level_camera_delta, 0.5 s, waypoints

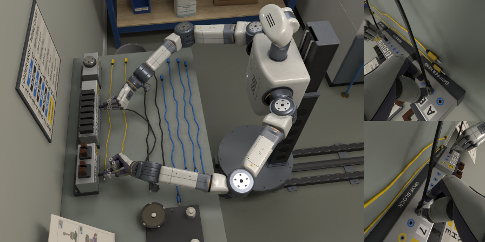R -358 1258 954, -95 31 -6, 11 16 -98, 0, tips 14 36 126, 18 54 126, 6 45 63, -11 43 56, -22 42 51. L -317 1260 622, -93 29 -22, 11 -35 -93, 0, tips 16 -36 125, 16 -55 127, 6 -45 63, -10 -43 56, -22 -42 51. Base. Camera 1322, -1 82 57, 100 2 0

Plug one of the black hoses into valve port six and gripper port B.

R491503500500500500500t502518494i501486495m500500500r500500500l500500501 L489502498500500500500t500484495i502516494m500500501r500500500l500500500 B500500500
